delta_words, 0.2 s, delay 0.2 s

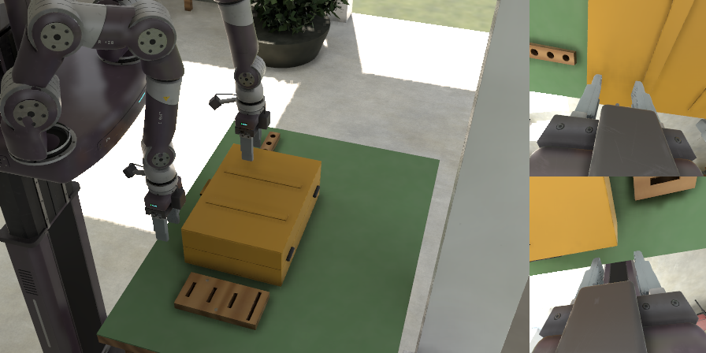R -225 1075 1115, 0 100 0, -32 0 -95, 50. L -35 1028 1347, 0 100 -1, -32 0 -95, 49. Base. Camera 1177, 0 64 77, 100 0 0

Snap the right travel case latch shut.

R right 7 up 56 near 56 tipaway 0 open 21 L left 29 up 46 away 50 tipaway 0 open 21 B500500500
